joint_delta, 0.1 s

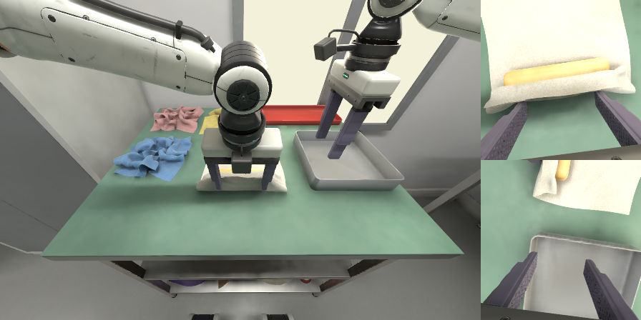R joints 116 42 -96 92 110 -101 -39, 469 -215 119, 0 0 -100, 100 0 0, 70. L joints 125 12 -108 106 109 -72 87, 402 -3 45, 20 0 -98, -1 -100 0, 100. Torso joints 202. Base. Head 0 43. Camera 153 0 356, 73 0 -68, 0 -100 0

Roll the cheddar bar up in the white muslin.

L499501503481504491482500 B500500500
